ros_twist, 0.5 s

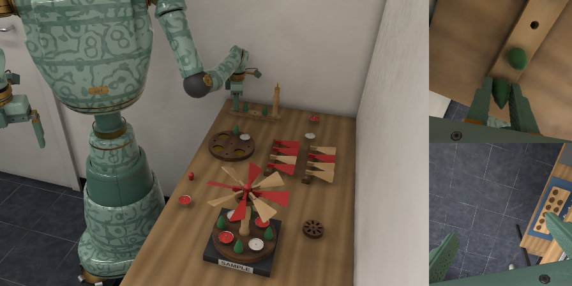R 469 -179 1100, 0 0 -100, 0 100 0, 110. L -27 509 838, 1 0 -100, 96 -26 1, 22. Base. Camera 1282 119 1631, -79 18 -59, 22 97 0

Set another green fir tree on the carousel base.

right_twist: {linear: {x: 0.000, y: 0.000, z: 0.000}, angular: {x: 0.00, y: 0.00, z: 0.00}}
right_gripper: {position: 0.110}
left_twist: {linear: {x: 0.111, y: -0.074, z: 0.068}, angular: {x: -0.01, y: 0.01, z: 0.00}}
left_gripper: {position: 0.012}
cmd_vel: {linear: {x: 0.000, y: 0.000}, angular: {z: 0.000}}
